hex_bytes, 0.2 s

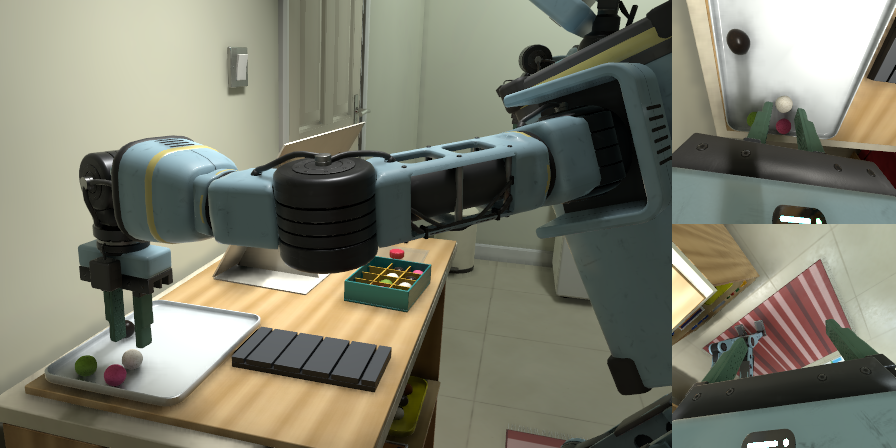R 471 208 1482, 1 100 0, 63 -1 78, 110. L -262 359 730, 0 100 0, 92 0 -40, 32. Base. Camera 423, 1 27 96, 100 -2 0

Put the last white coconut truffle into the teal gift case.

8008008008008008000007FF7FE8817E87F1802B50800800800
